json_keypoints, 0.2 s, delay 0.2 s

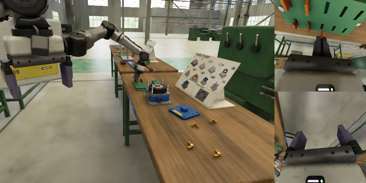R 519 -77 1131, 0 0 -100, 0 -100 0, 94. L 12 696 891, -19 -29 -94, 83 -55 0, 4. Camera 911 -175 1256, -66 66 -36, 70 72 2
{"right": {"points": [518.9, -77.4, 1251.1, 518.9, -20.4, 1131.1, 518.8, -134.4, 1131.1]}, "left": {"points": [35.1, 730.7, 1003.1, 21.9, 689.4, 890.5, 2.0, 702.7, 890.5]}}

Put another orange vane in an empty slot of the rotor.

{"right": {"points": [519.2, -77.4, 1251.3, 519.3, -20.4, 1131.3, 519.1, -134.4, 1131.3]}, "left": {"points": [105.6, 704.3, 1072.0, 81.8, 669.2, 959.3, 68.3, 683.9, 959.3]}}
